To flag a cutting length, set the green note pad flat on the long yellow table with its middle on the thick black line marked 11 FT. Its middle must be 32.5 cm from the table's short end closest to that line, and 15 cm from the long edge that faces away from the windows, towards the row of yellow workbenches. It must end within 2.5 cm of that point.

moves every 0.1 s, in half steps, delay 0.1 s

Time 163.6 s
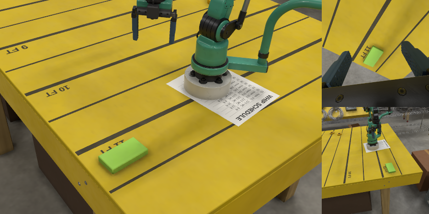C538 R498617460500600500599500488076

hold
R497506489500504500500
R489518474500512500500
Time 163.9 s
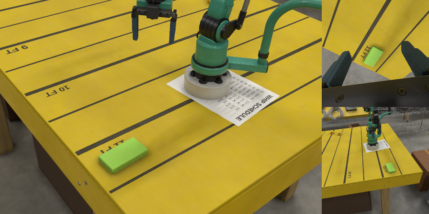C538 R498617460500600500599500487076

R480530453500520500500
R473542436500524500500
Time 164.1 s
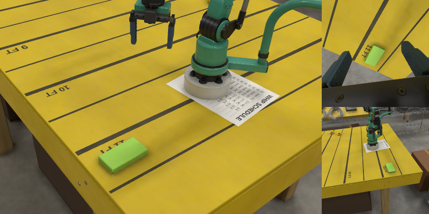C538 R496619457500600500598500482076

R470550429500526500500
R470556429500526500500
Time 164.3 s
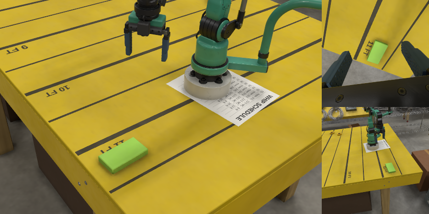C538 R492625447500600500596500471076

R470560429500528500500
R473562436498526499500
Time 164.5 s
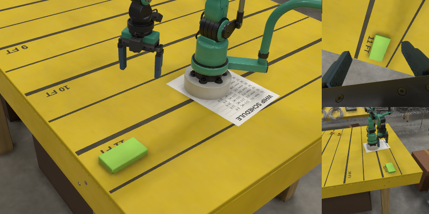C538 R490630442500600501593500464076

R474568438497526501500
R477572442499526502500
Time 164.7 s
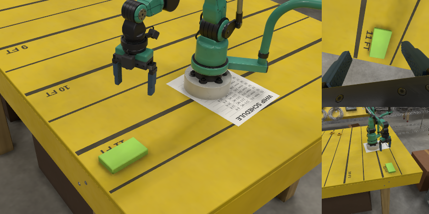C538 R487639433500600500588500452076

R479576450500526500500
R483580456500524500500
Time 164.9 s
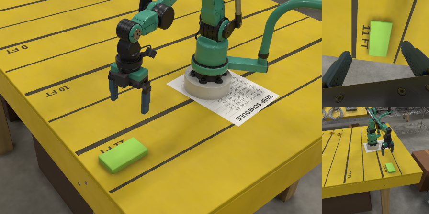C538 R485645429500600500584500446076

R487580466500524500500
R492576477500526500500
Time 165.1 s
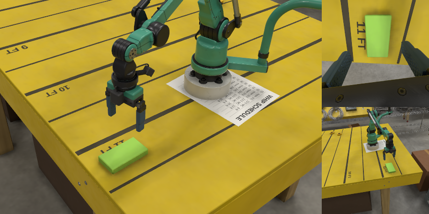C538 R483656424500600500578500437076

R495562488500524500500
R497548494500518500500
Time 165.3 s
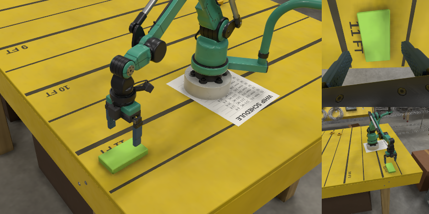C538 R482663422500600500571500430076

R499530497498510499500
R500514500
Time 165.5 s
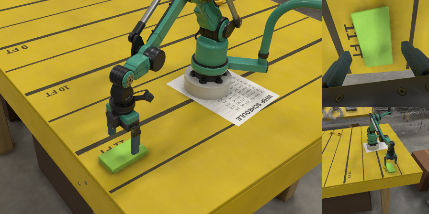C538 R482667422500600500569500427076

hold
hold
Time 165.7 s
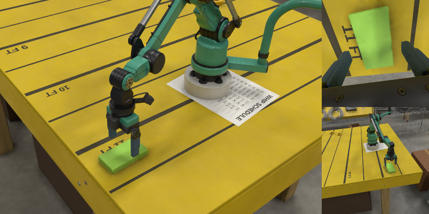C538 R482668422501600500568499427076

R500502500
R500524500
R500546500
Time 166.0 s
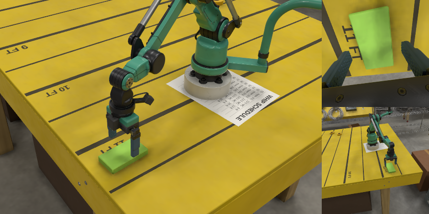C538 R482668422501600500568499427076

R500546500
R500534500
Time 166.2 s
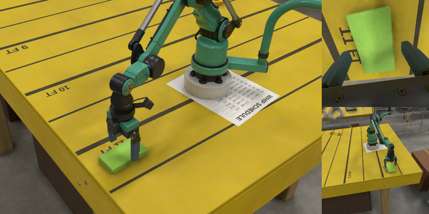C538 R482672422501600500568499427076

R500518500
hold
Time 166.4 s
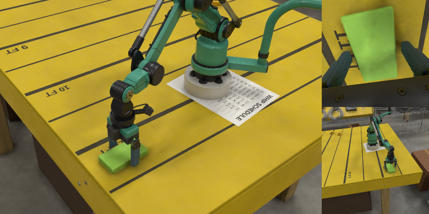C538 R482677422501600500568499427076

hold
R500500500502500501460
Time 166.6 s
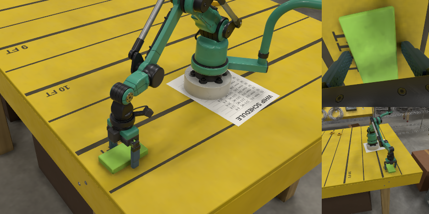C538 R482677422501600500568499427076

R500500500502500501460
R500500500500500500460
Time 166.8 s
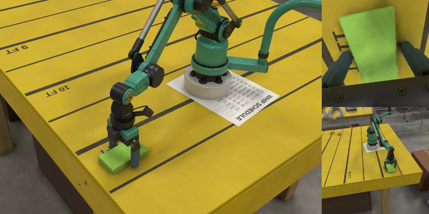C538 R482677422500600500568500427076

hold
hold
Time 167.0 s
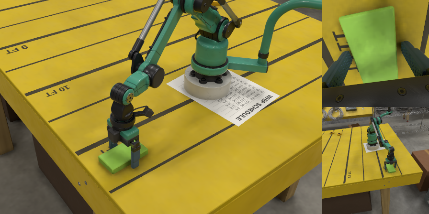C538 R482677422500600500568500427068

R500500500500500500460
R500498500500500500490
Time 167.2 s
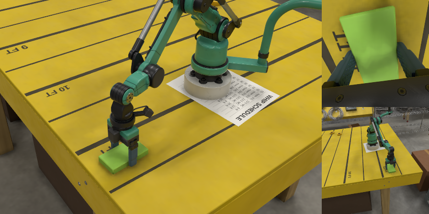C538 R482677422500600500568500427059

R499486502500500500490
R500472504500500500490
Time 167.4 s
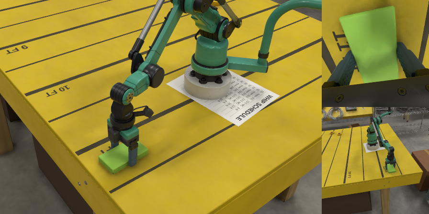C538 R482677422500600500568500427059

R500464509
R501462512
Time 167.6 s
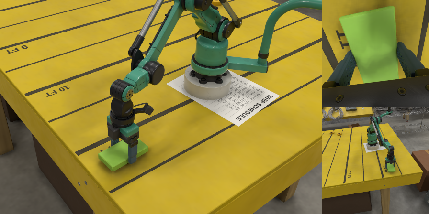C538 R482673422500600500568500427059

R500474509
hold
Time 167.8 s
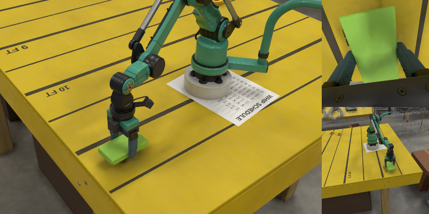C538 R482670423500600500568500427059

hold
hold
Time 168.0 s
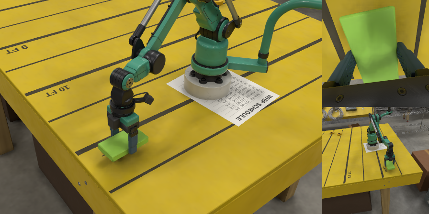C538 R482669424500600500568500427059

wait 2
R500494521
R499488545
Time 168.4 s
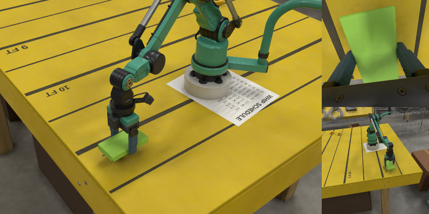C538 R482669426500600500568500427059

R497486569
R496492582
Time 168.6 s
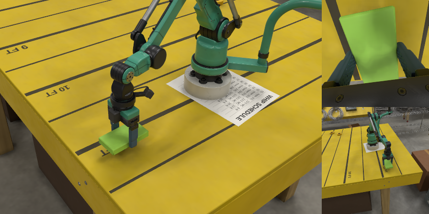C538 R482667433500600500568500427059

R498510579
R498528567
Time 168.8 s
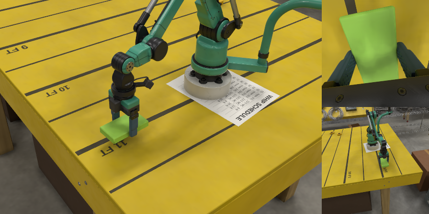C538 R481668441500600500568500427059

R499540540
R499542518
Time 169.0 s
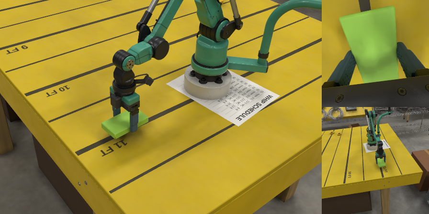C538 R481671445500600500568500427059

R500534504
R500522500
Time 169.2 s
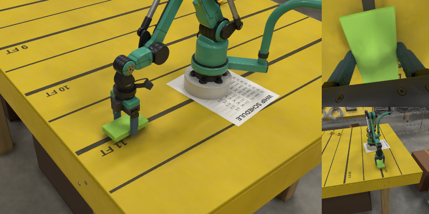C538 R481675447500600500568500427059

R500510500
hold
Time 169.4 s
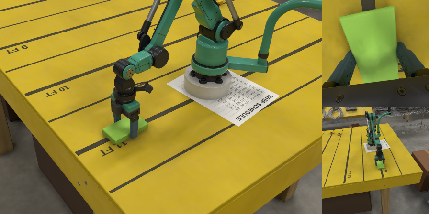C538 R481677447500600500568500427059

hold
R500500500500500500517
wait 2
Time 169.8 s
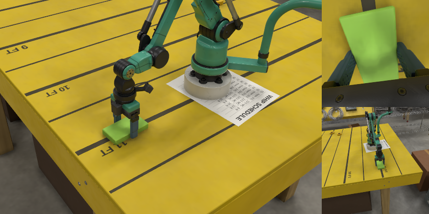C538 R481677447500600500568500427059

hold
hold
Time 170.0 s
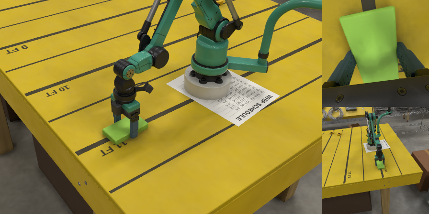C538 R481677447500600500568500427076

hold
R500496500
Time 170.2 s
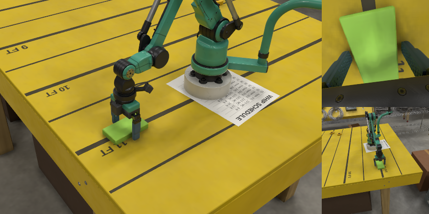C538 R481677447500600500568500427076

R500478500
R500454500
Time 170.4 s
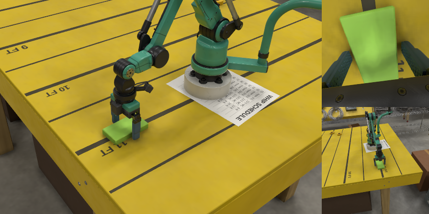C538 R481676447500600500568500427076

R500428500
R500410500
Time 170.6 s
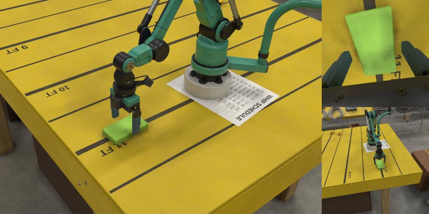C538 R481670447500600500568500427076

R500414500
R500432500
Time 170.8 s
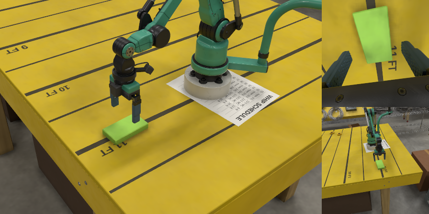C538 R481660447500600500568500427076

R500462500
hold
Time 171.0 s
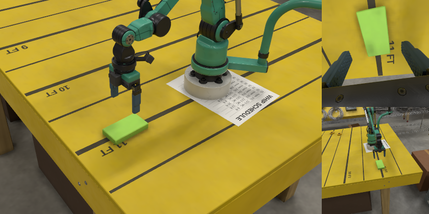C538 R481654447500600500568500427076

hold
R500500500
